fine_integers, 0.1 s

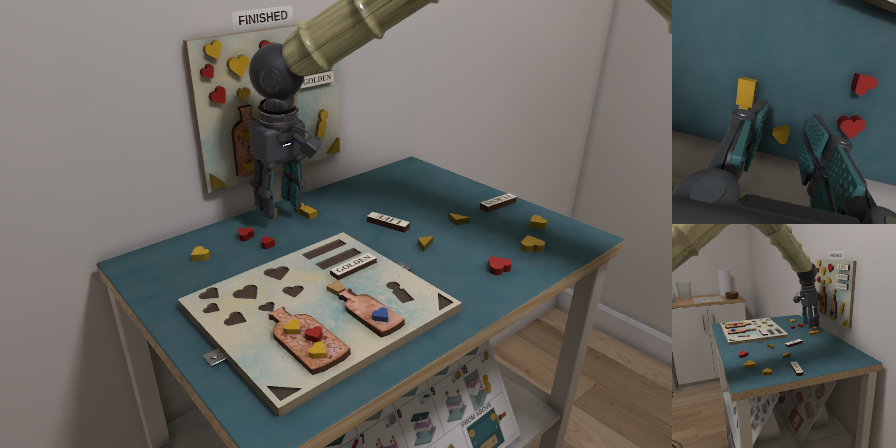R 875 20 43, 11 -1 -99, 12 99 0, 44. Base. Camera 157 582 477, 63 -62 -47, -71 -70 -2
87451,1999,4281,1868,30242,-114,4355,0,0,0

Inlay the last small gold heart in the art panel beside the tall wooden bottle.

87471,1983,4254,1856,30238,-111,3553,4,1,-2
